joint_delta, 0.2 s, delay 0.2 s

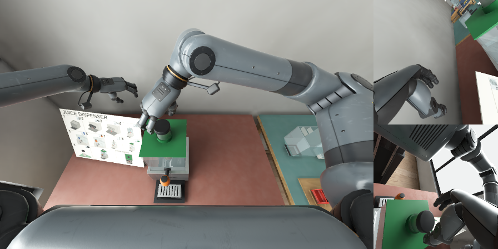R joints 73 46 -52 126 108 -69 -47, 368 84 419, 19 17 -97, -70 71 -1, 70, tips 17 3 124, 27 90 125, 6 90 125, -13 40 66. L joints 68 96 -79 114 125 -24 -55, 580 281 320, 33 -7 -94, -45 87 -22, 55, tips 17 -11 124, 27 -82 125, 6 -83 125, -13 -40 66. Torso joints 743. Base. Head 0 55. Camera 122 0 747, 57 0 -82, 0 -100 0

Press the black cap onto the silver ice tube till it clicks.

R513498518494518487508501t500500500i500500500m500500500r500500500 L500500500500500500500501t500500500i500499500m500500500r500500500 B500500500
